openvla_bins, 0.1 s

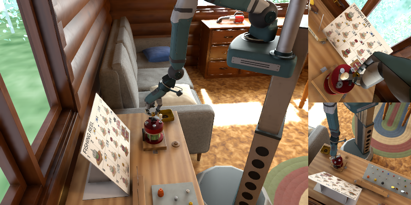R -5 52 1139, 0 81 58, -97 15 -21, 6, tips 15 32 124, 16 61 125, 7 45 63. Base. Camera 839, -1 -84 -54

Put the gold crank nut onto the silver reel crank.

128 128 128 128 128 128 15 127 118 130 127 137 131 128 128 128 128 128 128
